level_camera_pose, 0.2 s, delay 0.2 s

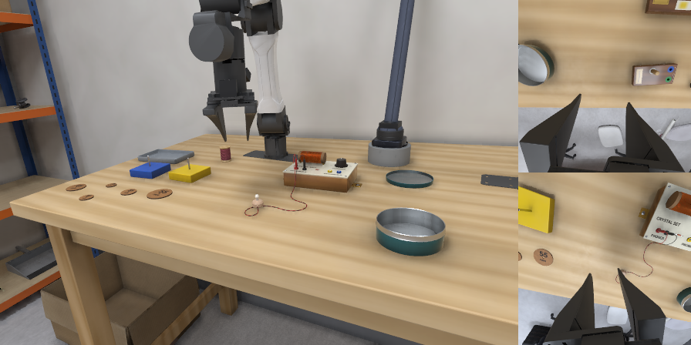R -55 133 657, -2 100 0, 100 2 -2, 43. L 335 145 313, 0 100 1, 78 1 -63, 75. Camera 1077, -2 31 95, 100 7 0
R486533414498600500600502498043 L584536328500600501578501437075

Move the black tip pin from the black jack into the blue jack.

R496534416498600500597502525033
